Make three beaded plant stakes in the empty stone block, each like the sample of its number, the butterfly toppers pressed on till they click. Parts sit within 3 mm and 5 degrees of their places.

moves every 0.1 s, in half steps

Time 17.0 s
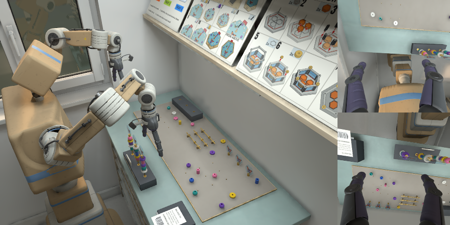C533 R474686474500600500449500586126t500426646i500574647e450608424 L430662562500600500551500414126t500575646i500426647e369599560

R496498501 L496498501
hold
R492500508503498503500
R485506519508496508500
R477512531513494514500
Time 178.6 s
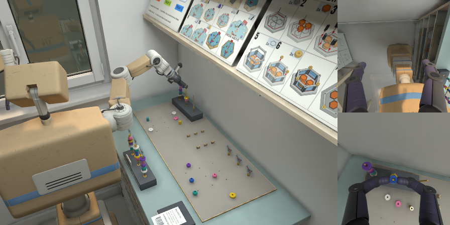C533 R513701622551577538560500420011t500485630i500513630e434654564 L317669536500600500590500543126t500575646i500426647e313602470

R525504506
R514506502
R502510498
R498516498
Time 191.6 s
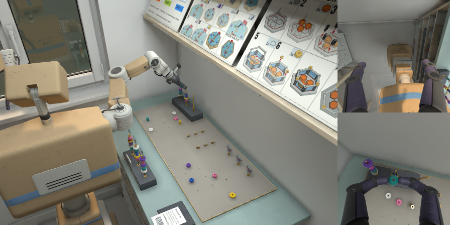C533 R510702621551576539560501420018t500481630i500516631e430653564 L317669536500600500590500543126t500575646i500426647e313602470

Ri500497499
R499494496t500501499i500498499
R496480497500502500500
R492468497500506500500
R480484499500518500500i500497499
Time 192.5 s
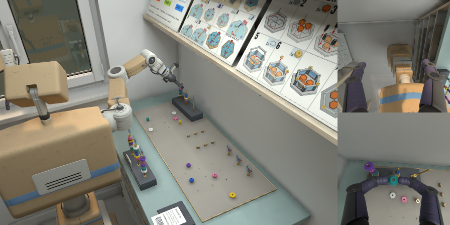C533 R508702623558576528543500410018t500481630i500516631e431653564 L316669536500600500590500543126t500575646i500426647e313602470

R519498505
R508496501
R500496498
hold
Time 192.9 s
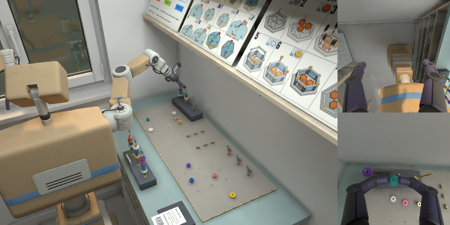C533 R511702625558576527542500409018t500481630i500516631e434652564 L317669536500600500590500543126t500575646i500426647e313602470

hold
hold
hold
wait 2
R499494494
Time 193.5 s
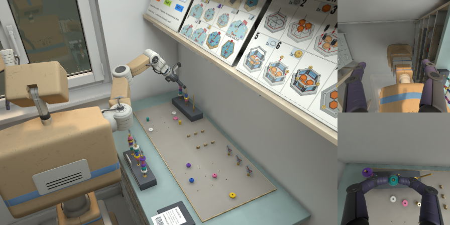C533 R511702625558576527542500409018t500481630i500516631e434652564 L317669536500600500590500543126t500575646i500426647e313602470

hold
R499496496
hold
R499494496
R499480496
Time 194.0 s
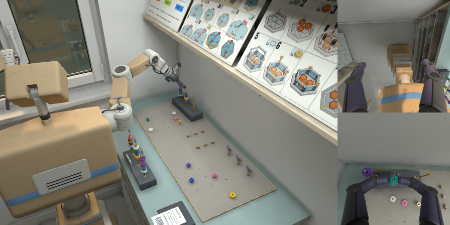C533 R511701624558576527542500409018t500481630i500516631e434652564 L317669536500600500590500543126t500575646i500426647e313602470

R493470493
R473484479
R456506470
R477514482
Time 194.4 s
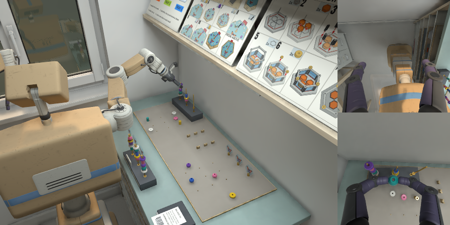C533 R506700621558576528542501409018t500481630i500516631e427652563 L317669536500600500590500543126t500575646i500426647e313602470

R509514497
R524508504
R520500503
hold
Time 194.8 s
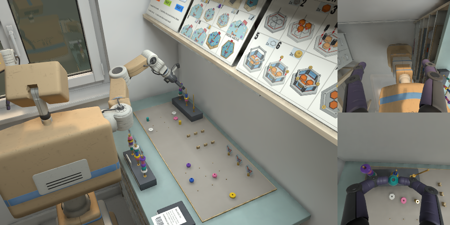C533 R510702622558576527542500409018t500481630i500516631e430653564 L317669536500600500590500543126t500575646i500426647e313602470

R498494498500500500500
hold
hold
hold
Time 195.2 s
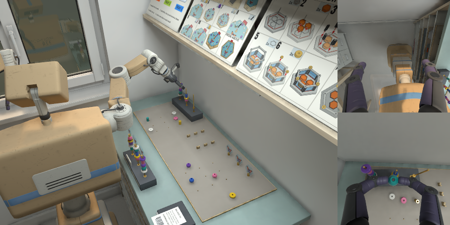C533 R509702622558576527542500409018t500481630i500516631e431653564 L317669536500600500590500543126t500575646i500426647e313602470

R516498499
R530498501
R534500502
R526504500
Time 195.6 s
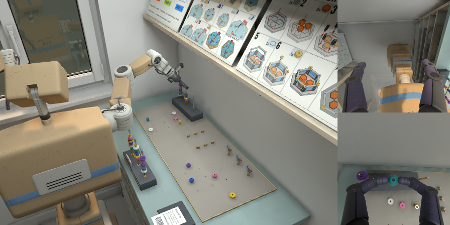C533 R515703623558577527542500409018t500481630i500516631e436653564 L317669536500600500590500543126t500575646i500426647e313602470

R514506498
R505510497
R499518496
R498524498
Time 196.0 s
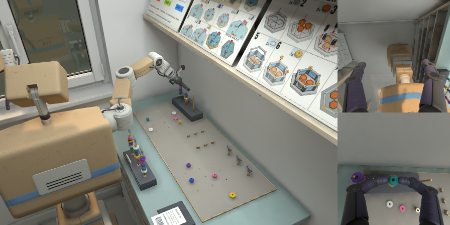C533 R517707623558577527542500409018t500481630i500516631e438655565 L316669536500600500590500543126t500575646i500426647e313602470

R498532498
R498536498
R498528498
R498516498
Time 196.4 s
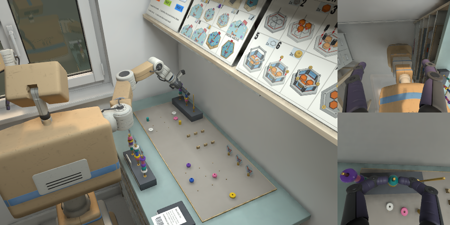C533 R517714624558577527542500409018t500481630i500516631e437660565 L317669536500600500590500543126t500575646i500426647e313602470

R499506496
hold
Ri500496498
Rt500503499i500495498
Rt500502499i500496498
Rt500501500i500499500
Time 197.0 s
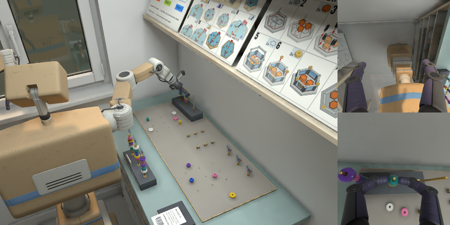C533 R517715624558576527542500409017t500482630i500516630e437660565 L317669536500600500590500543126t500575646i500426647e313602470

Rt500499500i500501500
Rt500497500i500503500
Rt500494501i500505500
R499498496t500484502i500517500
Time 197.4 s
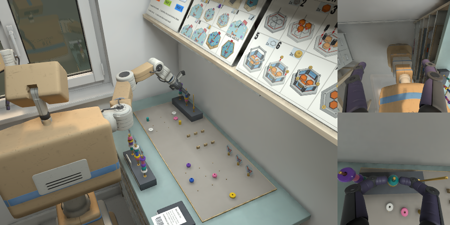C533 R517715624558577527542500409022t500479630i500518630e437661565 L317669536500600500590500543126t500575646i500426647e313602470

Rt500488501i500514500
Rt500493501
R497494495t500499500i500503500
R484484489
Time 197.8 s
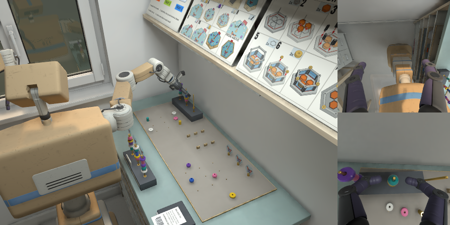C533 R517715624558576527542500409049t500467631i500532631e437661565 L317669536500600500590500543126t500575646i500426647e313602470

R467478482t500501499
R451484475500492502500
R444498474497484504500
R453520480495476505500
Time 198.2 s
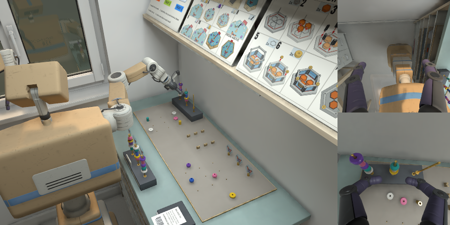C533 R507713620556577530548500412048t500468631i500532631e426661564 L316669536500600500590500543126t500575646i500426647e313602470

R464542484494470509500
R473552489494468509500e496516499
R475558492492468509500e504522501
R477556492493470507500e508528501
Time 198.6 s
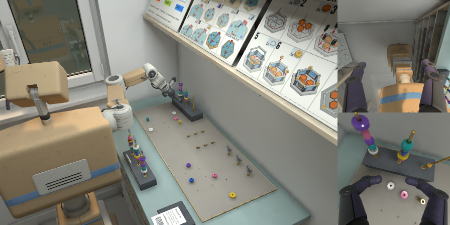C533 R500724618543582538567500425048t500468630i500532631e424665563 L317669536500600500590500543126t500575646i500426647e313602470

R479556492495470507500
R485554493495474505500
R491550494495480505500
R495534495497488504500
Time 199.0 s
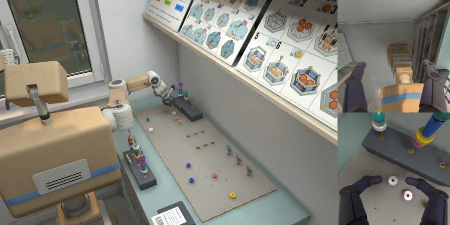C533 R496737617531585542580500440048t500468630i500532631e427672564 L317669536500600500590500543126t500575646i500426647e313602470

R497518495500494502500
R497508495
hold
hold
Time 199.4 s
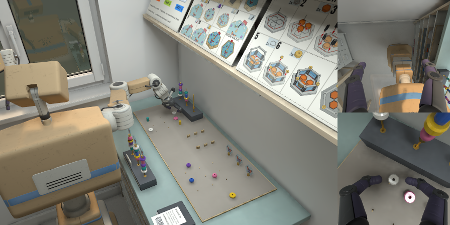C533 R496740617530586542581500442048t500468630i500532631e427673564 L317669536500600500590500543126t500575646i500426647e313602470

R500494498
hold
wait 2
R500510498t500511500i500488500
R502524498
